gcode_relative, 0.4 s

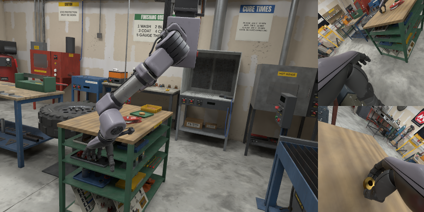R 575 -359 17, 0 -1 -100, 94 35 0, 33, tips 15 23 124, 23 71 125, 5 72 125, -13 70 122, -33 71 110. L 228 562 122, -6 0 -100, -78 63 4, 96, tips 15 20 118, 27 -113 120, 5 -115 121, -17 -114 117, -41 -110 98. Base. Camera -73 1274 536, 14 -97 -21, -98 -16 9

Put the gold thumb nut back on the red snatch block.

T1 G91 G1 X0.0 Y0.0 Z0.0 A0.0 B0.0 C0.0 S14.5
T1 M100 (thumb) 2.1 23.5 -11.0
T1 M100 (index) -1.1 -15.8 -6.0
T1 M100 (middle) 0.0 -10.9 -3.2
T1 M100 (ring) 0.4 -2.7 0.0
T1 M100 (little) 1.0 -2.7 0.0
T2 G91 G1 X0.0 Y0.0 Z0.0 A0.0 B0.0 C0.0 S95.7
